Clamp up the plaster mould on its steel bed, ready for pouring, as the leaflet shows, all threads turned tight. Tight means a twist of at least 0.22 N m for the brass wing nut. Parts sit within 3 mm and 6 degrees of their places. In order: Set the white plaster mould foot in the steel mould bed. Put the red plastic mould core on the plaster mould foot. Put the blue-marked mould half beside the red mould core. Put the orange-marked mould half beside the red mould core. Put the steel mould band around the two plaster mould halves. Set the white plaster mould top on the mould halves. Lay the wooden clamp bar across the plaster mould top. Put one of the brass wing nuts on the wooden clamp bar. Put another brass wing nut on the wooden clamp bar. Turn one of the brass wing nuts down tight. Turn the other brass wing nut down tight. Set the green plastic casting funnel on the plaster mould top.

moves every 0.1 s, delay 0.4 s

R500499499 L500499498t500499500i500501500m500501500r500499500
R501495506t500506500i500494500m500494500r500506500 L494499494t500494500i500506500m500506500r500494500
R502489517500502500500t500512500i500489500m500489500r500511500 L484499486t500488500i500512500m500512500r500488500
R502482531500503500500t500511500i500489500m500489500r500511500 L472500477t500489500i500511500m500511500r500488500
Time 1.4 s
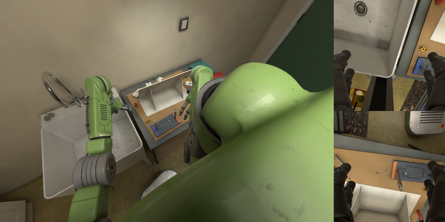C557 R536651354500600500426500432126t518426647i518574647m482574647r482426647e528616282 L431651339500600500573500568126t518574647i518426647m482426647r482574647e445604264

R502475543501504500500t500505501i500496501m500496501r500504501 L462500468t500491500i500511500m500511500r500489500
R498469551501504500500t500512503i500479503m500479503r500521503 L455500463t500494500i500511500m500511500r500489500
R493465554501505500500t500499499i500498499m500498499r500502499 L451500460t500495500i500511500m500511500r500489500
R487465552501505501500t500498498 L450500459t500495500i500511500m500511500r500489500
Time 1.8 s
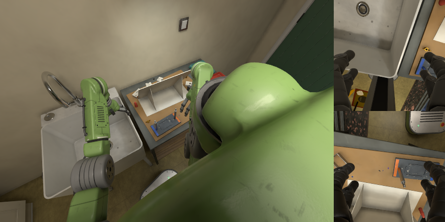C557 R536649359500600499425500434114t518435647i518565647m482565647r482435647e528615286 L427651335500600500573500568114t518565647i518435647m482435647r482565647e444605263

R484466548501505501500t500497499i500502499m500502499r500498499 L450500458t500493500i500511500m500511500r500489500
R485471539501504501500t500515501i500479500m500479500r500521500 L450500458t500492500i500511500m500511500r500489500
R488477529501503500500t500501500i500502500m500502500r500498500 L449500458t500492500i500511500m500511500r500488500
R492486516 L449500458t500491500i500512500m500512500r500488500
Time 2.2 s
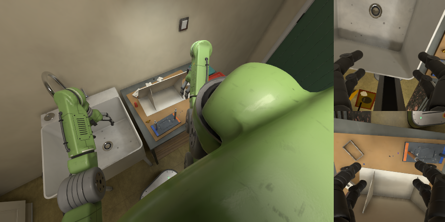C557 R535636381500600499421499438097t518441648i518554648m482554648r482446648e530603306 L408651320500600500573499568092t518556647i518448647m482448647r482552647e438607252

R497493506 L450500458t500491500i500512500m500512500r500488500
L450499458t500491500i500512500m500512500r500488500
Ri500502499m500502499r500498499 L450500458t500490500i500513500m500513500r500487500
R500499498 L452500460t500488500i500513500m500513500r500487500
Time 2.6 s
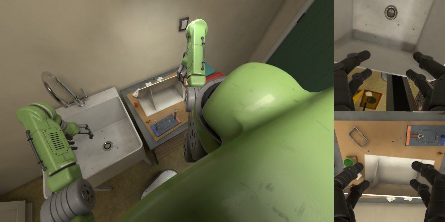C557 R529626396499600498418498442089t518445648i518550648m482550648r482450648e529591323 L387652303501600500573499568070t518547647i518461647m482461647r482538647e432607243

L456500463t500488500i500506500m500506500r500494500
L464499470t500487500i500506500m500506500r500495500
L472500477500500501500t500493499i500503499m500503499r500498499
L483500485t500491497i500516495m500516495r500485495
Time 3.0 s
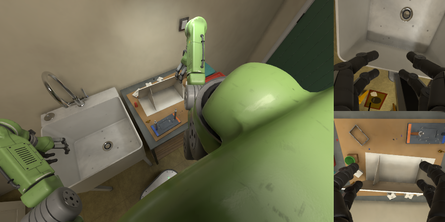C557 R529625397499600499418499443104t518440647i518560647m482560647r482440647e528590325 L369652289501600500573499568047t518537647i518474647m482474647r482526647e424605238

Lt500497500i500501500m500501500r500499500
Lt500496499i500505498m500505498r500495498
Lt500487495i500514493m500514493r500485493
L501499499t500500501i500498500m500498500r500502500
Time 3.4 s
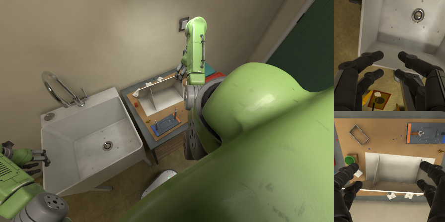C557 R529625397499600499418499443104t518440647i518560647m482560647r482440647e529590325 L353652276501600500573499568022t518521646i518483647m482483647r482517647e417603235

Lt500502502i500492503m500492503r500508503
Lt500506503m500490504
R500499497 L500499498
hold
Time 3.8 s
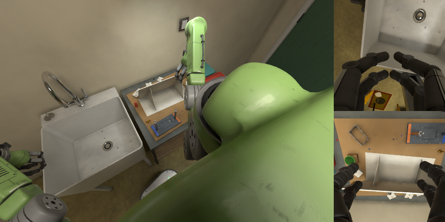C557 R529625397499600499418499443104t518440647i518560647m482560647r482440647e528590325 L352652275500600500573500568000t518511643i518495642m482494642r482506643e416603234

hold
hold
hold
B499497504
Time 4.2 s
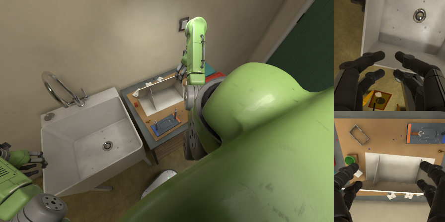C557 R529625397499600499418499443104t518440647i518560647m482560647r482440647e529590325 L352652275500600500573500568016t518517646i518484646m482484646r482516646e416603234

B498491515
B497481530
B496472545
B495464557
B494458566
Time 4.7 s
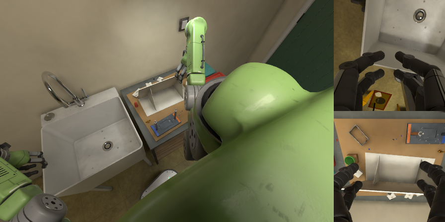C557 R529625397499600499418499443104t518440647i518560647m482560647r482440647e529590325 L352652275500600500573500568017t518517646i518484646m482484647r482516646e416603234

B493454572
B493452575
B494453575
B495455572
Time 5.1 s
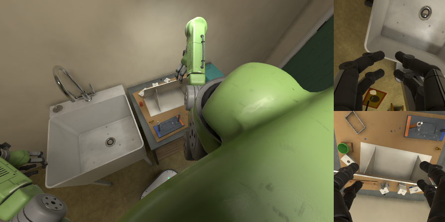C557 R529625397499600499418499443104t518440647i518560647m482560647r482440647e530590326 L352652275500600500573500568017t518517646i518484646m482484647r482516646e417603235

B495460564
B495467553
B496475541
B497484526
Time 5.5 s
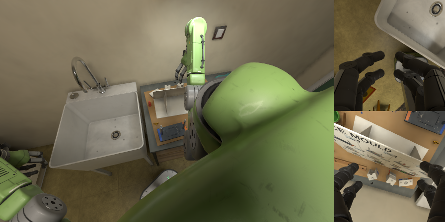C557 R528625397499600499418499443104t518440647i518560647m482560647r482440647e528590325 L351652275500600500573500568017t518517646i518484646m482484647r482516646e415603234

B498493512
L499500497
hold
hold
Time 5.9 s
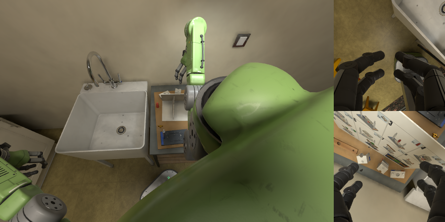C557 R528626396499600499418498443104t518440647i518560647m482560647r482440647e527590324 L351652274500600500573500568017t518517646i518484646m482484647r482516646e415603233

hold
hold
hold
hold
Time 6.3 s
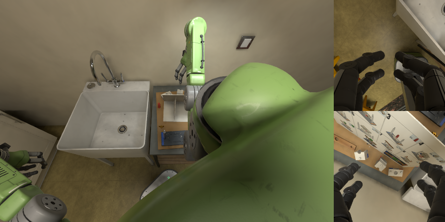C557 R528625396499600499418499443104t518440647i518560647m482560647r482440647e528590325 L351652274500600500573500568017t518517646i518484646m482484647r482516646e416603234

hold
hold
R493508503500501500500
R487519510e494512508
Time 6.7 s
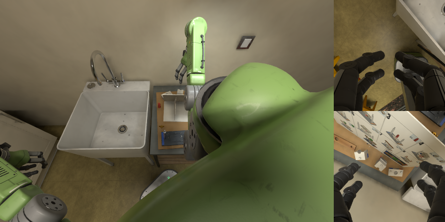C557 R529625397499600499418499443104t518440647i518560647m482560647r482440647e528590325 L352652275500600500573500568017t518517646i518484646m482484647r482516646e416603234

R480532518501502500500
R475539523502503500500
R471545525503504500500
R469547526503504501500
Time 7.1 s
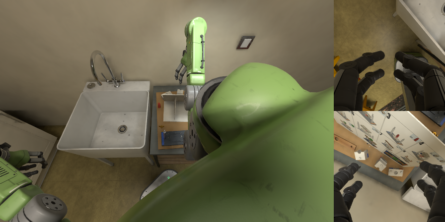C557 R528626397499600499418499443104t518440647i518560647m482560647r482440647e528591326 L352652275500600500573500568017t518517646i518484646m482484647r482516646e416603234

R469548525505504502500
R470549524507503503500e489519507
R472552522508503504500
R475553520509503505500
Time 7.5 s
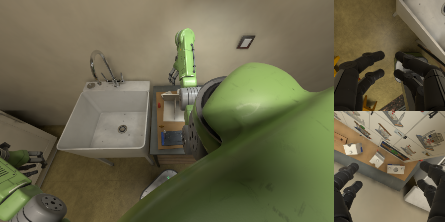C557 R518642406499600500416499446104t518440647i518560647m482560647r482440647e524601332 L352651275500600500573500568017t518517646i518484646m482484647r482516646e416603234

R483553514508503504500
R489551508506502503500
R495541503
R498530501
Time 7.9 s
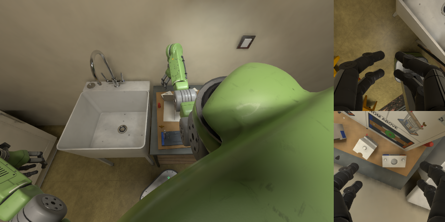C557 R506663417497600506413500450104t518440647i518560647m482560647r482440647e519610337 L352651274500600500573500568017t518517646i518484646m482484647r482516646e416603234

R500515499
hold
hold
hold
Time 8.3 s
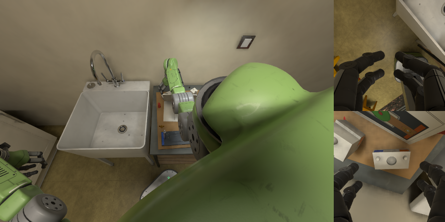C557 R501684421493599513412500452104t518440647i518560647m482560647r482440647e518615337 L352651274500600500573500568017t518517646i518484646m482484647r482516646e416603234

hold
hold
hold
R501499499
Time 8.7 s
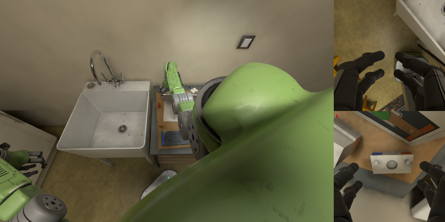C557 R500688422493599514412500452104t518440647i518560647m482560647r482440647e518616337 L352651274500600500573500568017t518517646i518484646m482484647r482516646e416603234

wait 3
R497509498
R495520497
R496526496
R498523498
R500514498
